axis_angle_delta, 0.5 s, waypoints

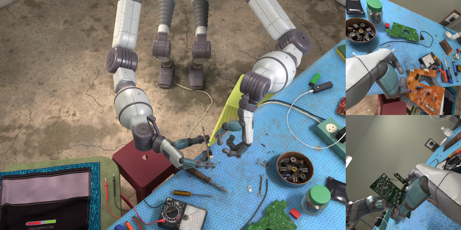R 1031 125 130, -15 99 3, 98 14 16, 72, tips 19 -8 153, 22 117 156, 7 51 138. L 1006 171 125, 30 -77 -56, -55 -62 56, 3, tips 25 -41 133, 26 -75 135, 9 -54 93. Camera 1746 44 1397, -56 -3 -83, -6 100 0

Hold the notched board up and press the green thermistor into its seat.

right position: 0.0 0.0 0.0; gripper: 5.7; thumb: 0.3 3.3 0.4; index: 0.1 -3.1 0.1; middle: 0.0 0.1 0.1
left position: -0.2 0.3 0.2; rotation: -0.56 0.54 0.63 20.4; gripper: 0.3; thumb: 0.0 0.0 0.0; index: 0.0 0.0 0.0; middle: 0.0 0.0 -0.1
